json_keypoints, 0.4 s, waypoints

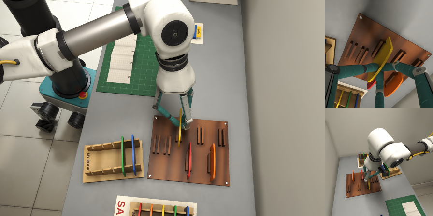R 625 -251 89, 23 -20 -95, 95 25 17, 0, tips 0 -7 197, 4 3 198, -3 4 199. Base. Camera 649 -512 698, -13 42 -90, 94 33 2
{"arm": {"points": [597.4, -226.9, 203.1, 615.1, -253.4, 87.0, 634.2, -248.4, 90.5], "thumb": [0.0, -6.6, 196.9], "index": [3.7, 3.4, 197.9], "middle": [-2.6, 3.6, 198.6]}, "base": [0.0, 0.0, 0.000]}

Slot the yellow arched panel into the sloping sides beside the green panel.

{"arm": {"points": [552.0, -272.9, 264.8, 534.2, -310.4, 142.5, 623.3, -280.0, 157.4], "thumb": [0.0, 32.1, 176.3], "index": [-43.3, -24.9, 163.4], "middle": [43.6, -24.9, 163.1]}, "base": [0.0, 0.1, 0.000]}
